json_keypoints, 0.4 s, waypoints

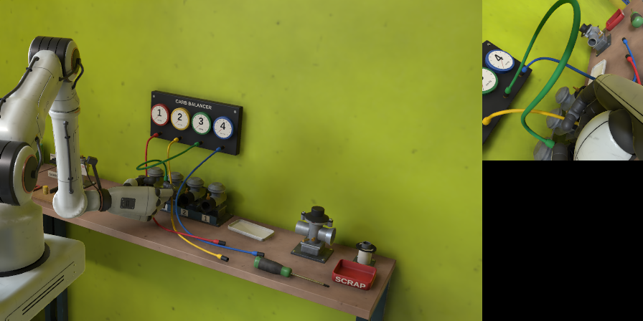R 705 -58 106, 100 -9 -3, -9 -99 -10, 11, tips 24 43 155, 25 90 156, 8 62 105, -14 57 94, -30 55 85. Base. Camera -766 -673 724, 92 23 -32, 27 -96 7
{"arm": {"points": [585.2, -46.8, 109.9, 706.1, -42.3, 108.0, 703.2, -73.2, 104.8], "thumb": [24.5, 43.2, 154.6], "index": [24.8, 89.6, 156.3], "middle": [8.5, 61.7, 105.1], "ring": [-14.0, 57.1, 93.9], "little": [-30.3, 55.4, 84.8]}, "base": [0.0, 0.0, 0.000]}

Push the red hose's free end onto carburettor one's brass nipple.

{"arm": {"points": [520.4, -75.2, 138.8, 630.9, -30.6, 118.0, 639.4, -60.1, 122.7], "thumb": [24.6, 43.1, 154.4], "index": [24.7, 89.0, 156.0], "middle": [8.4, 62.0, 105.5], "ring": [-14.1, 56.6, 93.3], "little": [-30.0, 55.0, 84.8]}, "base": [0.1, 0.0, 0.000]}
